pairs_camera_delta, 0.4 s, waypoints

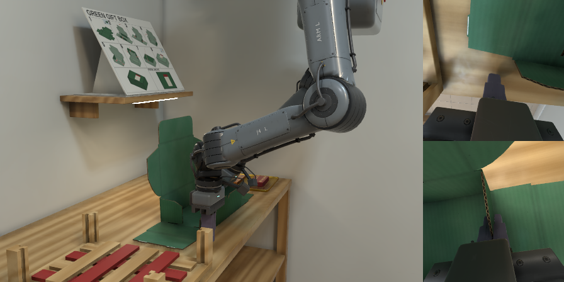R 9 190 1471, -47 82 34, 40 -14 91, 6. L -8 241 1106, -1 99 16, 41 -14 90, 0. Base. Camera 1241, 1 -99 -16

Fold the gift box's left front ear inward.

R: position x=+2 y=+7 z=+1 rotation rx=-0.1 ry=-0.3 rz=+0.0 grip=-6 | L: position x=+16 y=-3 z=+37 | base forward=+0 left=+0 turn_left=+0.0
